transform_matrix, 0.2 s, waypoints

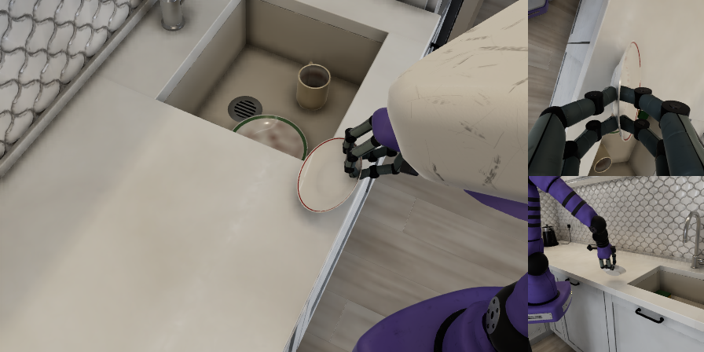R 397 87 317, 15 41 -90, 31 84 44, 0, tips 19 -5 142, 18 7 144, -18 8 144, -18 -4 142. Camera -34 414 1100, 50 -19 -85, -32 -95 2
matrix: -0.938 0.313 0.149 0.397 0.347 0.843 0.412 0.087 0.003 0.438 -0.899 0.317; gripper: 0.000; thumb: 0.019 -0.005 0.142; index: 0.018 0.007 0.144; middle: -0.018 0.008 0.144; ring: -0.018 -0.004 0.142

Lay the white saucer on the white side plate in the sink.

matrix: -0.956 0.266 0.127 0.426 0.295 0.857 0.424 0.089 0.004 0.442 -0.897 0.317; thumb: 0.019 0.010 0.134; index: 0.018 -0.024 0.122; middle: -0.018 -0.025 0.120; ring: -0.018 0.021 0.127
